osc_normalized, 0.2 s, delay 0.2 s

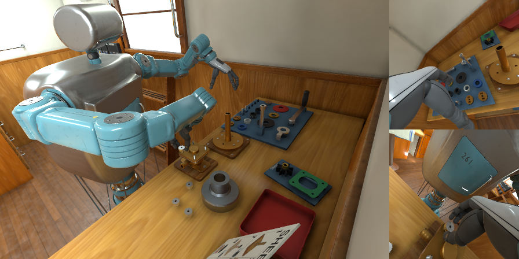R 354 -8 947, 1 -1 -100, -95 31 -1, 31, tips 15 24 124, 24 70 126, 7 70 125. L 441 356 1041, 0 0 -100, -100 0 0, 96, tips 15 12 123, 21 -106 124, 4 -106 125. Base. Camera 630 -548 1397, -31 78 -54, 95 31 -9

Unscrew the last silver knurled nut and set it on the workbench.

[-0.003, 0.002, -0.014, 0.006, 0.003, -0.307, 0.60, 0.000, 0.006, 0.000, 0.000, -0.019, 0.000, 0.000, -0.016, 0.000, 0.000, 0.000, 0.000, 0.000, 0.000, 0.000, -1.00, 0.000, 0.000, 0.000, 0.000, 0.000, 0.000, 0.000, 0.000, 0.000, 0.000, 0.000, 0.000]
